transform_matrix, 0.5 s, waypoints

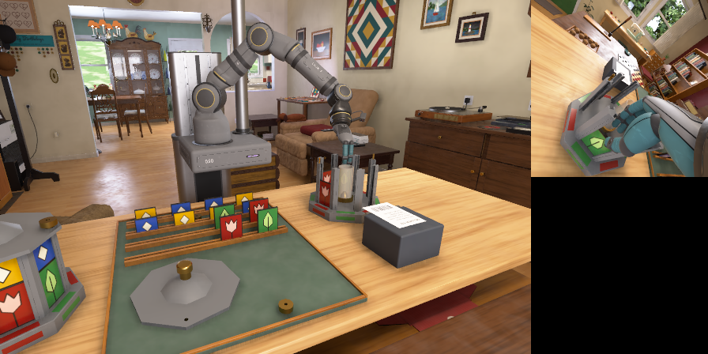R 426 321 119, 1 0 -100, 89 -46 1, 18, tips 13 24 104, 18 54 105, 4 54 105. Base. Camera 1179 -257 381, -88 36 -32, 39 92 -2
matrix: 0.462 0.887 0.012 0.426 0.887 -0.462 -0.001 0.321 0.005 0.011 -1.000 0.119; gripper: 0.018; thumb: 0.013 0.024 0.104; index: 0.018 0.054 0.105; middle: 0.004 0.054 0.105
base: 0.000 0.000 0.000

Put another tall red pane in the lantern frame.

matrix: 0.462 0.887 0.012 0.426 0.887 -0.462 -0.002 0.321 0.004 0.012 -1.000 0.186
